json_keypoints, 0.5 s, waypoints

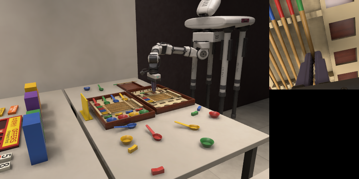R 828 27 63, -1 -1 -100, -19 -98 1, 6. Base. Camera 1748 1029 492, -57 -77 -30, -79 61 -4
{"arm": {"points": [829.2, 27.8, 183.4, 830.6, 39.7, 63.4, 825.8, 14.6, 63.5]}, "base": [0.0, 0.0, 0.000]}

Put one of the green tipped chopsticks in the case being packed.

{"arm": {"points": [828.0, 30.1, 171.0, 829.0, 39.5, 51.0, 825.3, 19.9, 51.1]}}
